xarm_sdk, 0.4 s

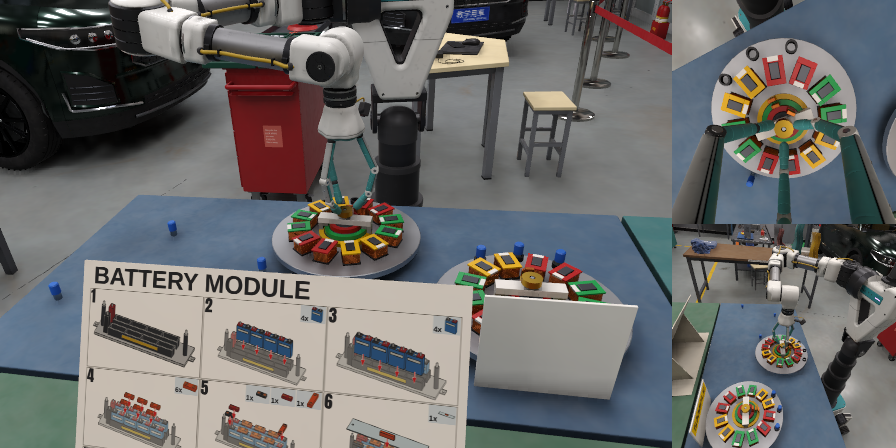R 355 -139 99, 0 0 -100, 89 45 0, 33, tips 0 -23 200, 20 12 200, -20 12 199. Base. Camera 1269 -119 573, -87 -4 -49, -2 100 -4
arm.set_servo_cartesian([354.9, -138.9, 99.3, -179.9, -0.2, 116.6])
arm.set_gripper_position(161)
arm.move_thumb(0.0, -23.0, 199.8)
arm.move_index(20.1, 11.7, 200.1)
arm.move_middle(-19.5, 11.6, 199.5)
base.move(0.0, 0.0, 0.0)

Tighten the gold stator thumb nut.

arm.set_servo_cartesian([354.8, -139.0, 92.9, -180.2, -0.3, 147.6])
arm.set_gripper_position(115)
arm.move_thumb(0.0, -17.0, 199.8)
arm.move_index(15.0, 8.7, 200.1)
arm.move_middle(-15.5, 8.6, 199.5)
base.move(0.0, -0.1, 0.0)
